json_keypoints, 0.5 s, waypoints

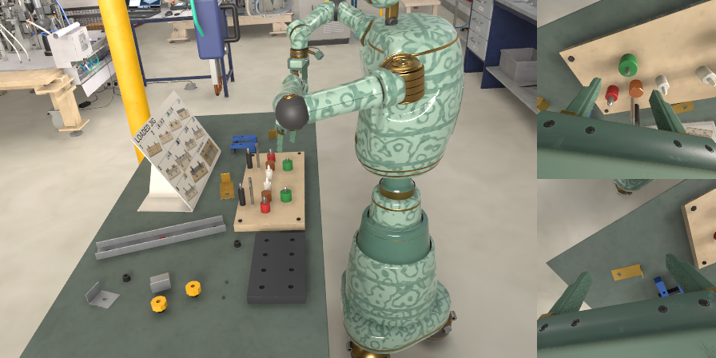R 336 -281 1078, 1 0 -100, 26 97 0, 110. L 389 21 985, 18 -11 -98, 51 86 0, 72. Base. Camera 306 1462 1693, 9 -86 -50, -99 -6 -8
{"right": {"points": [335.8, -280.9, 1198.2, 319.7, -343.8, 1078.2, 353.2, -218.1, 1078.3]}, "left": {"points": [368.0, 34.4, 1102.6, 412.4, 61.2, 984.9, 365.8, -18.3, 985.4]}, "base": [0.0, 0.0, 0.000]}

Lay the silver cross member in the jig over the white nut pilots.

{"right": {"points": [335.7, -281.2, 1198.3, 319.6, -344.0, 1078.2, 353.1, -218.4, 1078.4]}, "left": {"points": [368.0, 34.2, 1102.5, 412.3, 61.0, 984.9, 365.7, -18.5, 985.3]}, "base": [18.8, 45.2, -0.094]}
